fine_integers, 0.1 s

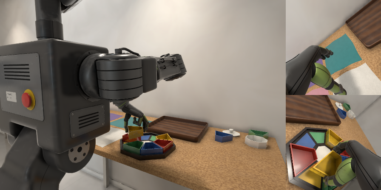R 414 -20 96, 0 0 -100, 64 -76 0, 68, tips 15 6 124, 24 89 125, 6 89 125, -10 42 56, -22 42 51. L 546 198 210, 0 0 -100, -100 0 0, 96, tips 15 12 123, 21 -106 124, 4 -106 125, -13 -107 122, -28 -104 102. Base. Camera -263 -453 386, 86 49 -14, 50 -87 1
41384,-1990,9643,29481,10759,-15,6807,1547,633,12448,2379,8942,12540,628,8939,12511,-991,4231,5615,-2181,4157,5114,54618,19782,21014,22198,-22199,-24,9600,1503,1197,12309,2112,-10565,12424,399,-10619,12530,-1256,-10690,12154,-2814,-10437,10222,0,0,0

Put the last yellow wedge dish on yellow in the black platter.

40654,170,9071,29501,10781,-12,5331,1619,2315,12342,2269,8179,12554,615,7975,12410,-1022,4172,5623,-2123,4114,5152,54621,19786,21015,22202,-22205,-45,9600,1503,1197,12309,2112,-10565,12424,399,-10618,12530,-1257,-10691,12154,-2814,-10436,10223,-23,13,-2
